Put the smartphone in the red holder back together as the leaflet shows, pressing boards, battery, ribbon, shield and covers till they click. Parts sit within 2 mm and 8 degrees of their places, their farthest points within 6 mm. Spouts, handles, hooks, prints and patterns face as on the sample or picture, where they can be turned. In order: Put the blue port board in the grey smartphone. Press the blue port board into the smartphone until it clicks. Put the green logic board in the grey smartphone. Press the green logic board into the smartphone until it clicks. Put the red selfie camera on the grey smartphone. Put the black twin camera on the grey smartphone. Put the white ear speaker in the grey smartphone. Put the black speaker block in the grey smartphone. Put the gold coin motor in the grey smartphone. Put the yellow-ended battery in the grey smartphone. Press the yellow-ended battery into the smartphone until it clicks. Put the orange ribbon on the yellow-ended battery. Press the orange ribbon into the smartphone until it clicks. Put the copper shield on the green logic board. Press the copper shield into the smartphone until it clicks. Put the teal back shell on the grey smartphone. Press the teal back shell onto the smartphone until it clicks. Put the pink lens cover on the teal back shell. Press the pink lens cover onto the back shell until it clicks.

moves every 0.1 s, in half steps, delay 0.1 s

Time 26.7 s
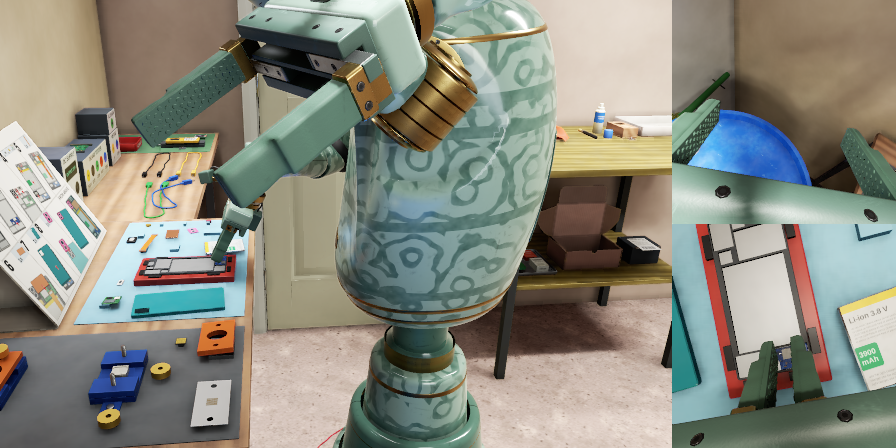C521 R445624522455589495489500599014e510586584 L484519328428549451443498582110e469477401

R502496502e475474516
R496484498500506494500
R483478487501518492500
R473484478499528490500
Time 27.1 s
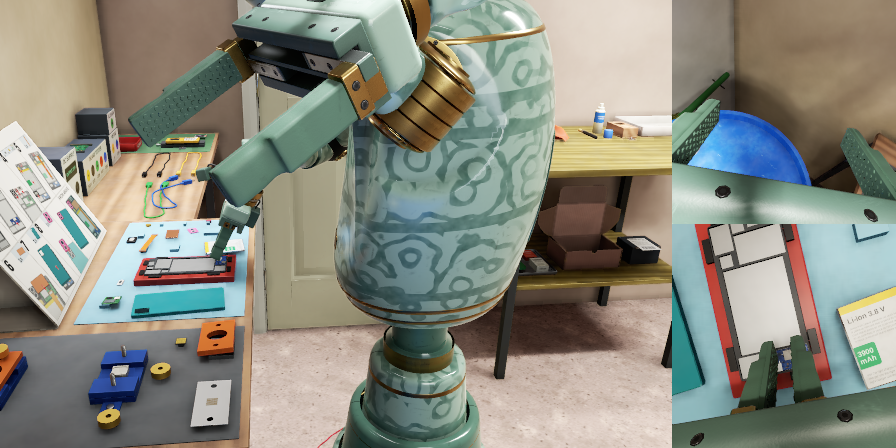C521 R444622521459591498495500600014e501581586 L484518328428549451443498582110e469477401

R468490474499532488500
R466494472499534488500
R466494472499534488500
R466494472497536488500
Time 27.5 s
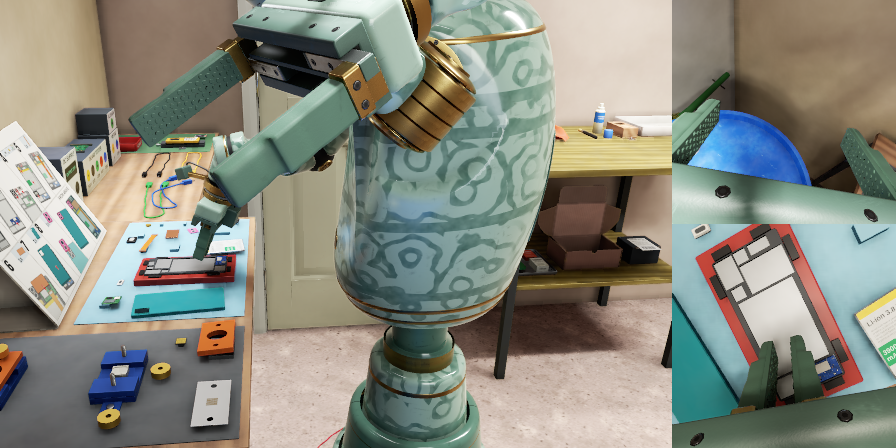C521 R437621515467594506520501598014e492583573 L484519328428549451443498582110e469477401

R468496472497536488500
R468498472497534490500
R468498472495534490500
R468500474493534489500
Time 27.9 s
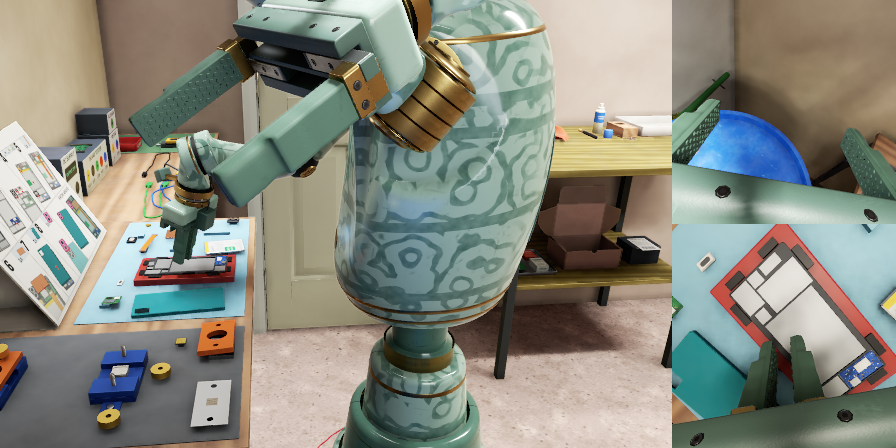C521 R430620509478597510544501590014e484582561 L484519328428549451443498582110e469477401

R468500474493534489500
R468500472493534491500e477492448
R468502472493536491500
R468504472491536491500
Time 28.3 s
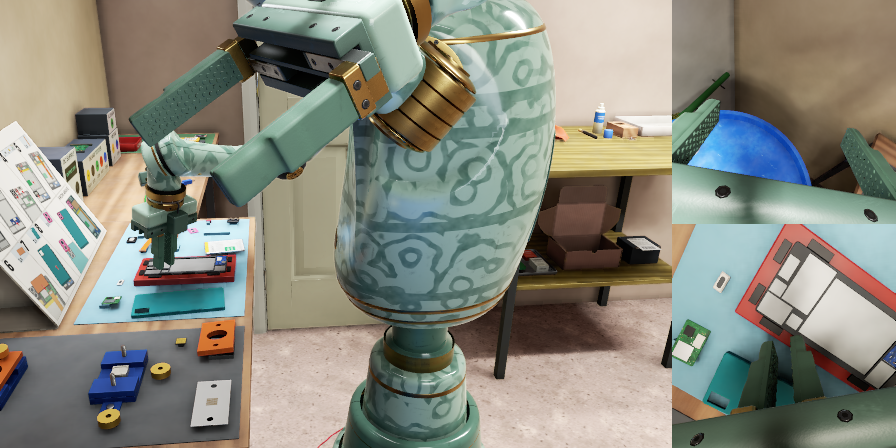C521 R424620504487599509563501577014e479580553 L484519328428549451443498582110e469477401

R468504472490534493500
R468504472490534493524
R470504472490534495500
R468504472488536495500
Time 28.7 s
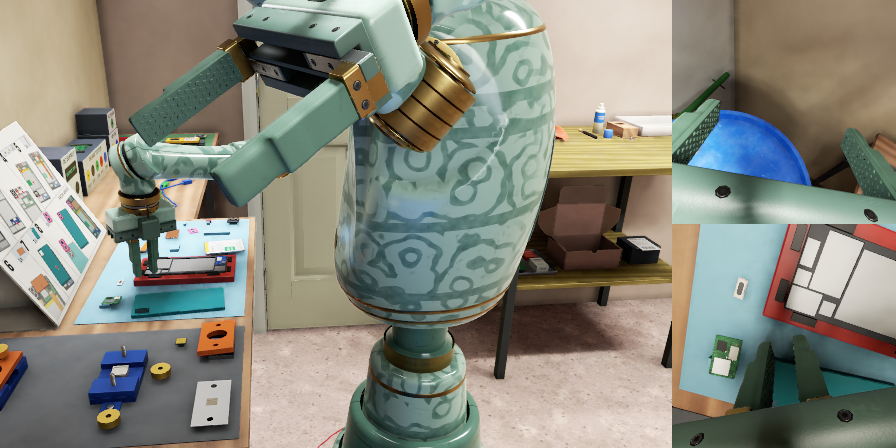C521 R416622497496600504583501556038e473576541 L484519328428549451443498582110e469477401

R468506472488536495500
R468508472488534497500
R468510472488534497500
R472510474488534499500
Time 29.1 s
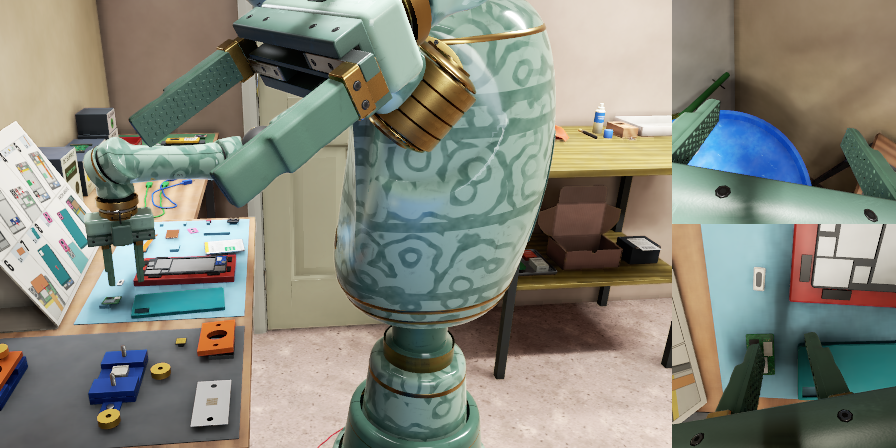C521 R410623492499600497593502536038e471572535 L484519328428549451443498582110e469477401

R474512476488530499500
R481510483492520499500
R491504491496510502500
hold
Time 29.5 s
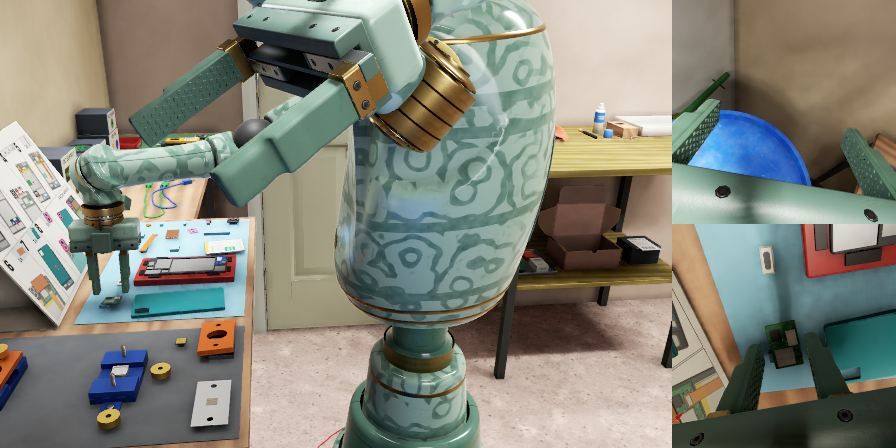C521 R405626487499600491599502517038e468567529 L484519327428549451443498582110e469477401

hold
hold
hold
R502510498500498500500
R504520496
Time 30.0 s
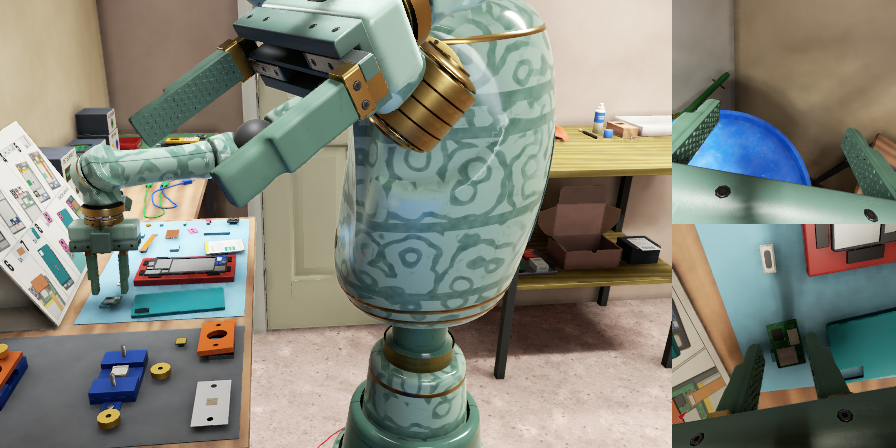C521 R405626487499600491599503517038e468567530 L484519328428549451443498582110e469477401

R504516498500498500500
R502508500
R500502500
hold
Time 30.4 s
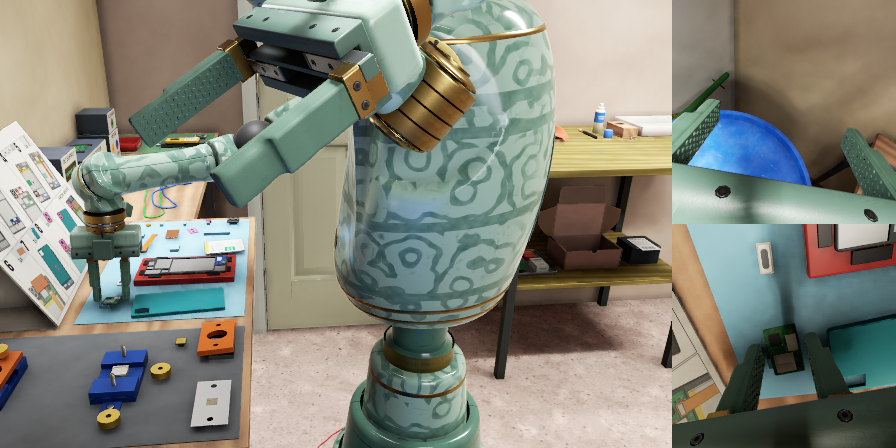C521 R406629487499600491598503518038e469568529 L484519328428549451443498582110e469477401

hold
R502498500500500500486
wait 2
R500500500
hold
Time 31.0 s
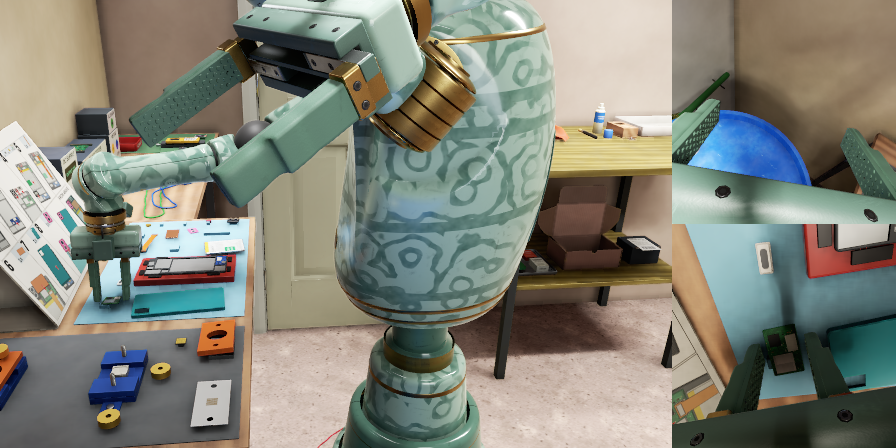C521 R406629487499600491598503518038e469568529 L484519328428549451443498582110e469477401

hold
hold
hold
R502492500500500500494
R502482504
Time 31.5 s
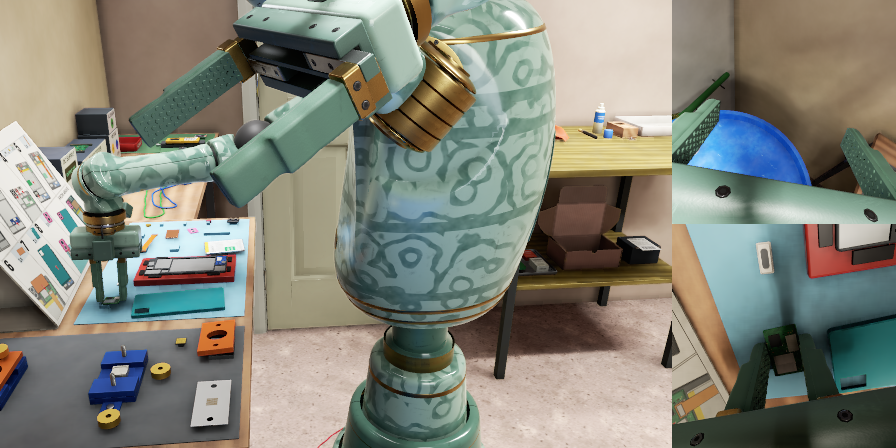C521 R406629487499600491598503518028e469568529 L484519328428549451443498582110e469477401

R509476519504502500500
R519476539508504501500
R528478560512504501500
R535480575516504499500
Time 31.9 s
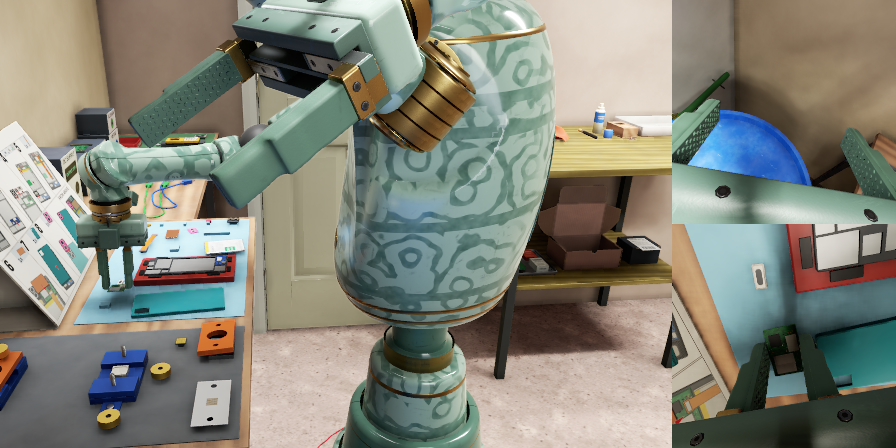C521 R408624492498600494599503516028e470570533 L484519327428549451443498582110e469477401

R539484581516504497500
R537490581516506499500
R535498577516506499500
R531504568516504497500
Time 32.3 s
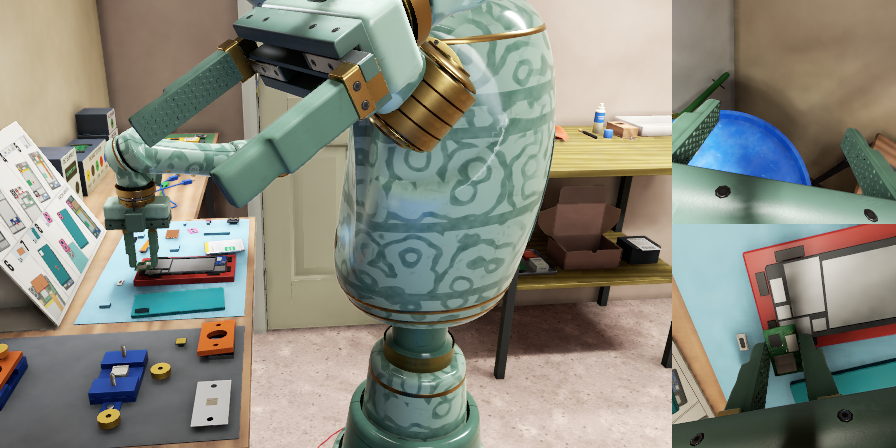C521 R416621508498600505599502513028e475577546 L484519328428549451443498582110e469477401

R524510554512502497500
R517510537508502499500
R511508519
R504502506
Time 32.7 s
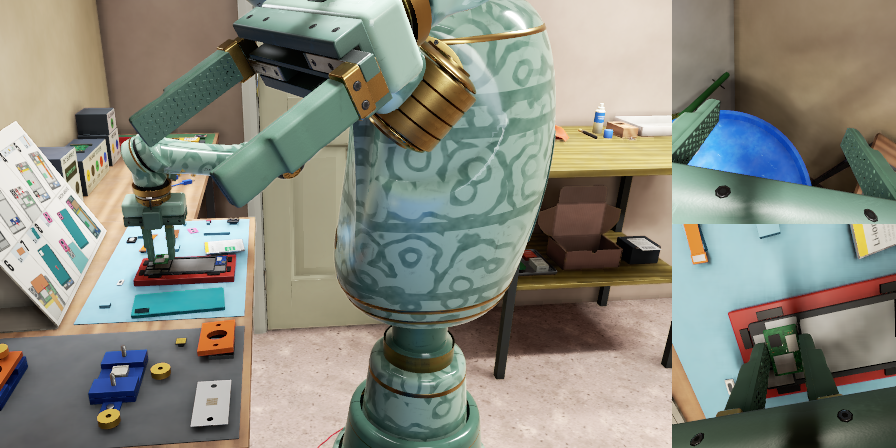C521 R420623518499599513599499511028e479580553 L484519328428549451443498582110e469477401

hold
hold
R500506500
R498510500
R500510500
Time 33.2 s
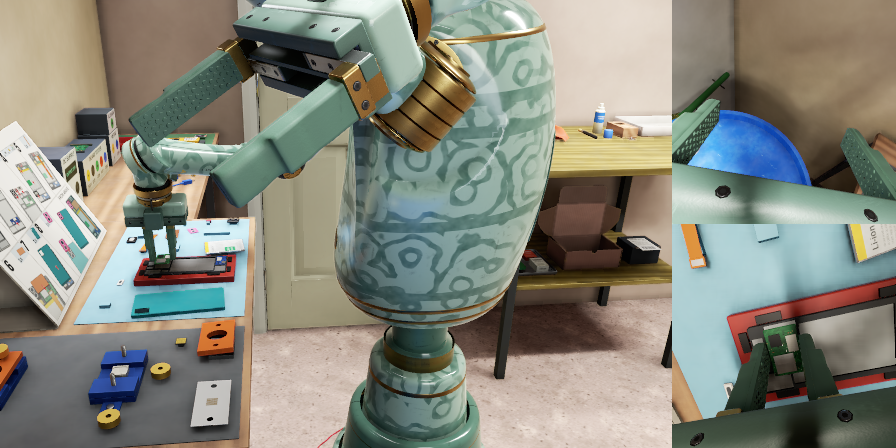C521 R420624519499599513599499511028e479580553 L484519328428549451443498582110e469477401

R500504500500500502510
R500502500500500502505
hold
hold
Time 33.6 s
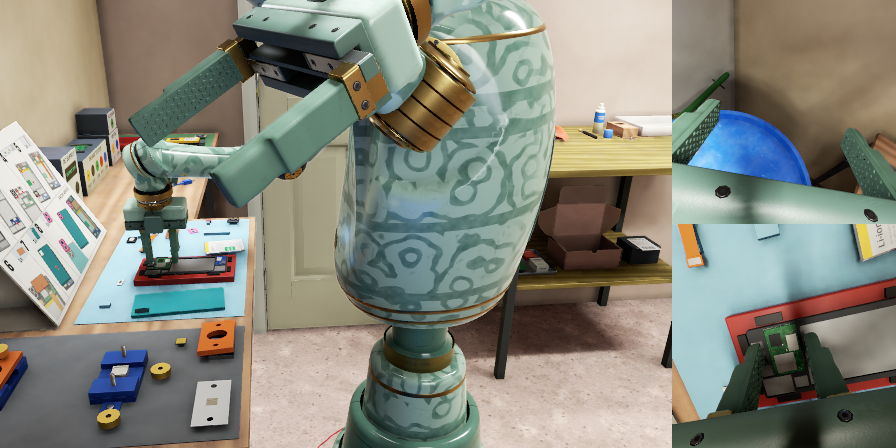C521 R420625519498599513599500511033e480581553 L484519328428549451443498582110e469477401

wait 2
R502494500
R502488502502500500500
R499490508508500501500
R499496512512500501500
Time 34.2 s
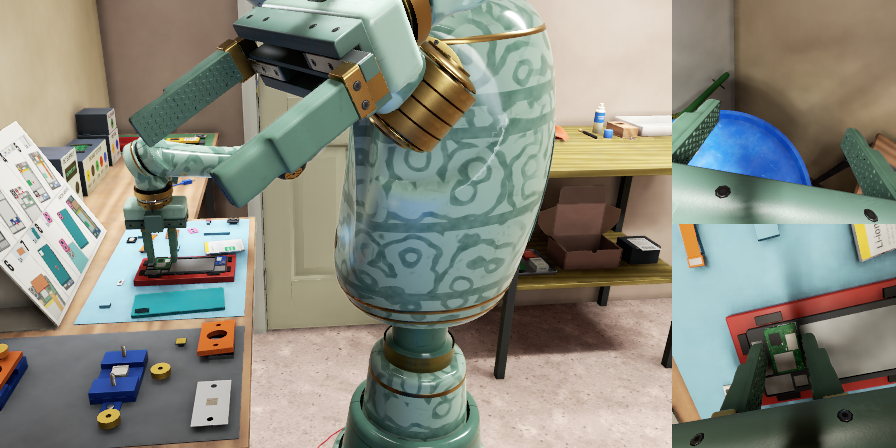C521 R420624519498599514599500511033e479580554 L484519328428549451443498582110e469477401

R499498508510500501500
hold
hold
R500500500500500500467
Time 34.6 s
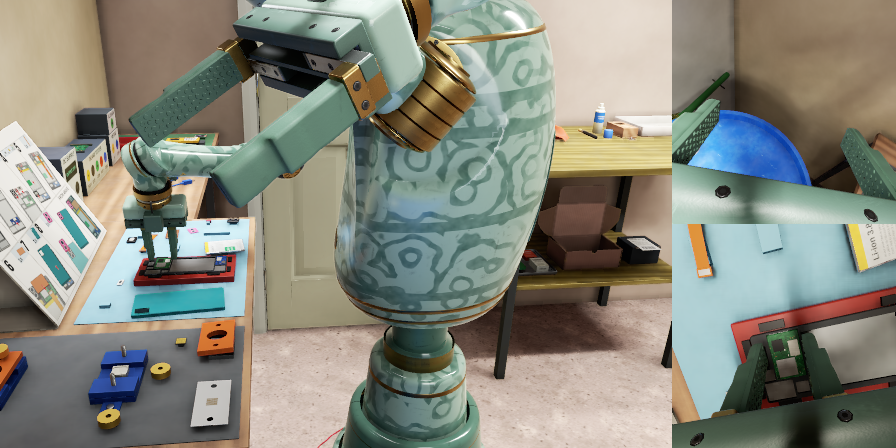C521 R420624520498598520599500511033e479580553 L484519328428549451443498582110e469477401

hold
hold
R502498500
hold
